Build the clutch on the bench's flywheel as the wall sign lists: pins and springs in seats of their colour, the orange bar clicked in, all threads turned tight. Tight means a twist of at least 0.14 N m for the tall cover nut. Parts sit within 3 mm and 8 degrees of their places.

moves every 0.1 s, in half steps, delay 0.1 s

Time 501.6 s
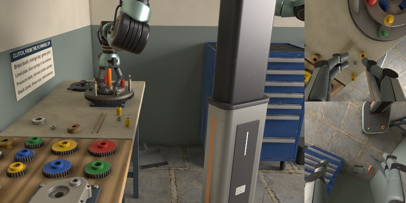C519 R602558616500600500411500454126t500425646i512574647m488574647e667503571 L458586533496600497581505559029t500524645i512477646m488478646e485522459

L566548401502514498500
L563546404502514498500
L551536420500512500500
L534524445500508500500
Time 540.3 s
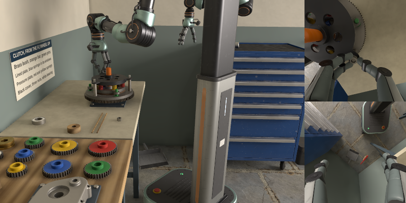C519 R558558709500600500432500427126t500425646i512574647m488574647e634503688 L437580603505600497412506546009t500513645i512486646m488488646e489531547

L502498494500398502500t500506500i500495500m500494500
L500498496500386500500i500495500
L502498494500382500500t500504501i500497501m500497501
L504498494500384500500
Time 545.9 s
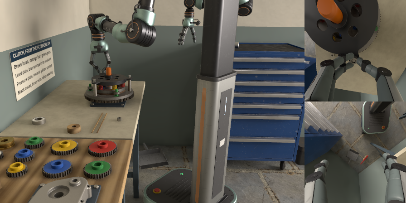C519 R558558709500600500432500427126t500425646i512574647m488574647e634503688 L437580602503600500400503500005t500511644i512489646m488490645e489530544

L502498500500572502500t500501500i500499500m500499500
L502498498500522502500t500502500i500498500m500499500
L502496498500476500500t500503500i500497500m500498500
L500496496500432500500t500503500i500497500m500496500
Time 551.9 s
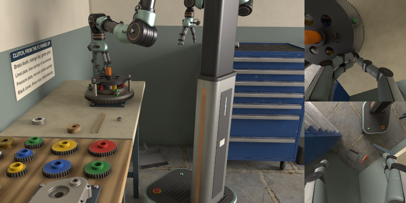C519 R558558709500600500432500427126t500425646i512574647m488574647e634503688 L437580603502600499415503552010t500514644i512486646m488488646e490531546

L500500498t500502500i500498500
Lt500500501i500499500m500498500
L502498496500486500500t500499500m500499500
L502496496500466500500t500499500
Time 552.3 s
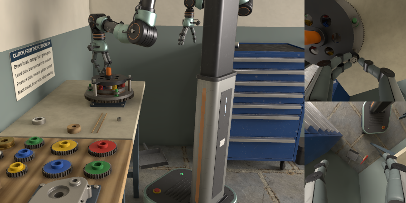C519 R558558709500600500432500427126t500425646i512574647m488574647e634503688 L437581603502600499415503552015t500516644i512484646m488485645e490531546

L500496496500436500500
L500498496500406500500t500503501i500498501m500498501
L500498494500390500500
L502498494500382500500
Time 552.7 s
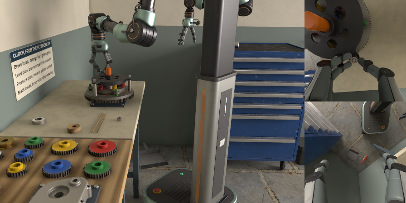C519 R558558709500600500432500427126t500425646i512574647m488574647e634503688 L437580602503600499401503513015t500516644i512483646m488484645e489530545

L502498494500382500500t500502500i500499500m500498500
L504498496500382500500t500502500i500499500m500498500
L504498496500384500500i500499500
L504498496500382500500t500502501
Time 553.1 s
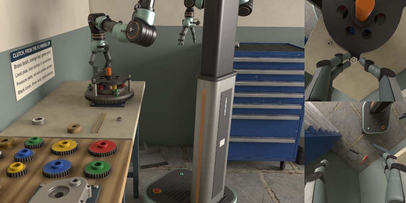C519 R558558709500600500432500427126t500425646i512574647m488574647e634503688 L437580601502600501424503435020t500519645i512482646m488481646e489530542

L504500496500382500500t500501501
L504500498500384500500
L506498498500382500500
L506498500500380502500
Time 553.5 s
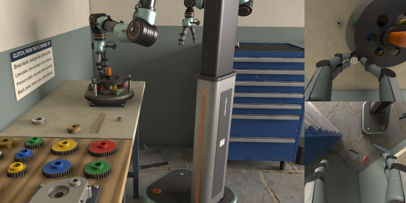C519 R558558709500600500432500427126t500425646i512574647m488574647e634503688 L438580601500600502497502400022t500520646i512481646m488481646e490529541

L504498500500380502500
L504498502500376500500
L502498500500378500500
L502500502500378500500
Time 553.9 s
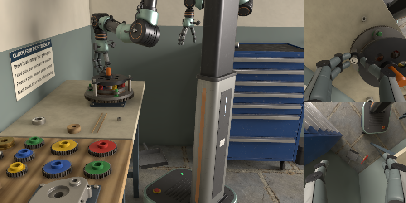C519 R558558709500600500432500427126t500425646i512574647m488574647e634503688 L439580601498600501575502434022t500520646i512481646m488481646e493530542

L502500502500376502500
L502498502500376502500
L500498500500378500500
L500498500502376500500
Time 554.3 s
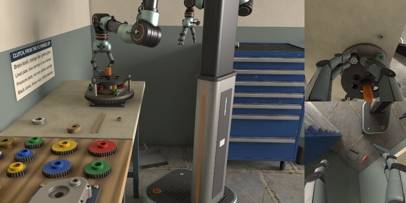C519 R558558709500600500432500427126t500425646i512574647m488574647e634503688 L439580602497600499599503515022t500520646i512481646m488481646e494531545

L498500500500378500500
L498500500500378500500
L498498500500384500500t500496500i500504500m500503500
L498498500500406502500t500495500m500504500
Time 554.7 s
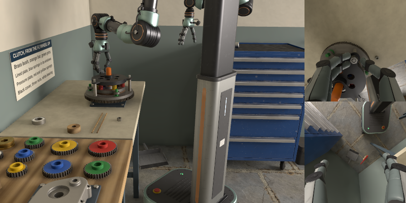C519 R558558709500600500432500427126t500425646i512574647m488574647e634503688 L438580603499600497552503585022t500520646i512481646m488481646e493531547

L500498498500434500500t500495500i500505500
L502498498500466500500t500495500i500505500m500504500
L500498498500490500500t500496498i500503499m500503499
L502500498500520500500t500484492i500512495m500512495
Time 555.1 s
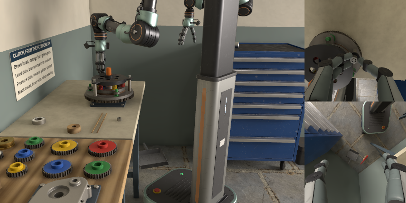C519 R558558709500600500432500427126t500425646i512574647m488574647e634503688 L438580603500600497504503600012t500515646i512486647m488484646e492531547

L502500498500546500500t500477487i500518491m500518492
L504498498500578500500t500481489i500515493m500515493
L504496496500602500500t500480489i500516493m500514494
L504496496502616500500t500478488i500518492m500516493
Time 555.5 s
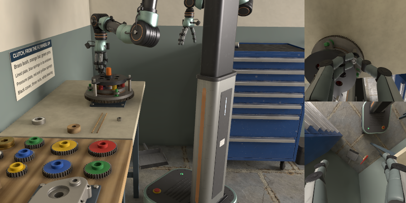C519 R558558709500600500432500427126t500425646i512574647m488574647e634503688 L438580603499600497534503594005t500511643i512488645m488488645e493532547

L502496494502622500500t500476486i500520490m500519492
L502496494500622500500t500473483i500523488m500521490
L500498494500624500500t500471482i500524488m500522489
L500498494500624500500t500470480i500525486m500523488
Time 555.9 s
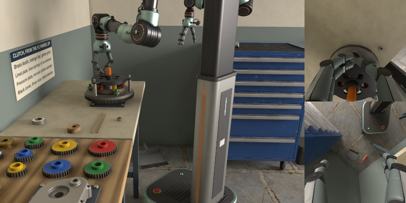C519 R558558709500600500432500427126t500425646i512574647m488574647e634503688 L439580602498600499593503537004t500510643i512489645m488489645e494531545

L500498496502624500500t500471481i500525487m500522489
L498498496500626500500t500472482i500524487m500521489
L498498496500622500500t500472483i500524488
L498498498500622500500
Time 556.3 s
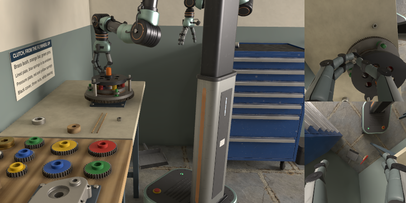C519 R558558709500600500432500426126t500425646i512574647m488574647e634503688 L439580601497600501587503451004t500510643i512489645m488489645e494530542

L496498498500622500500
L496498500500620498500t500473483i500523488m500520490
L498498500500618500500t500474484
L498498500500618500500
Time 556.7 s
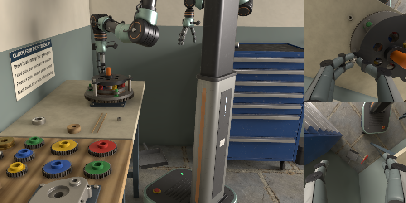C519 R558558709500600500432500427126t500425646i512574647m488574647e634503688 L438581601499600502519503402004t500510643i512489645m488489645e491530541

L498498502500618500500i500522489
L498498502500616500500
L500498502500618500500
L500498502500618500500
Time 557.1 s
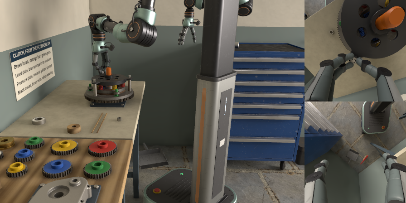C519 R558558709500600500432500427126t500425646i512574647m488574647e634503688 L437581601501600502440503420004t500510643i512489645m488489645e490529541

L502498504500618500500
L502498504500618500500
L502498502500618500500
L504498502500606500500t500485493i500513495m500511496
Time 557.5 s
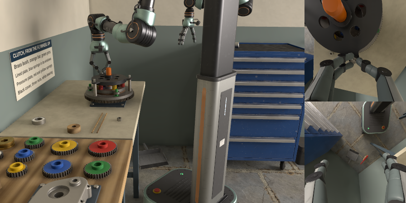C519 R558558709500600500432500427126t500425646i512574647m488574647e634503688 L437581602503600500400503492004t500510643i512489645m488489645e489530544

L504498502500584500500t500499500i500501500m500501500
L504498500500552500500t500501500i500499500m500499500
L502498498500526500500t500502500i500498500m500498500
L502498498t500503499i500497499m500496499
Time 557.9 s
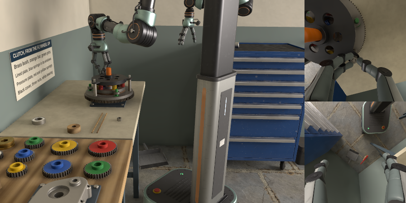C519 R558558709500600500432500427126t500425646i512574647m488574647e634503688 L437580602503600498413503550007t500512644i512487646m488488645e490531546

hold
Li500498499m500497500
Li500498500
Li500499500m500500501
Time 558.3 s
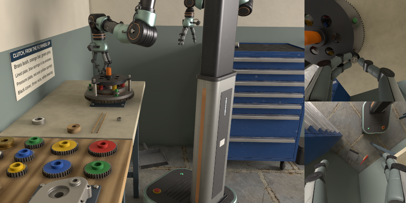C519 R558558709500600500432500427126t500425646i512574647m488574647e634503688 L437580602503600498415503553014t500515643i512484645m488484645e490531546

L500498496t500501501i500499501
Lt500503501i500498501m500498501
Lt500504502
L500500498t500503501
Lm500498501
L500498498500498500500t500501500i500499500
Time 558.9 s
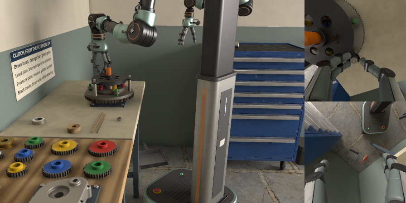C519 R558558709500600500432500427126t500425646i512574647m488574647e634503688 L437581602503600498415503553020t500519645i512482646m488482646e490531546

L502498498500480500500t500501500
L502498498500456502500
L500498496500424502500i500499501
L500498494502400500500
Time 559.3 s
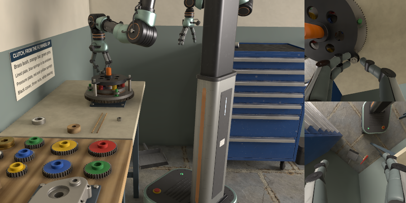C519 R558558709500600500432500427126t500425646i512574647m488574647e634503688 L437580602502600499406503534021t500520645i512481646m488481647e490531545

L502496494502386500500
L502496494500384500500
L502498494500382500500
L504500496500384500500
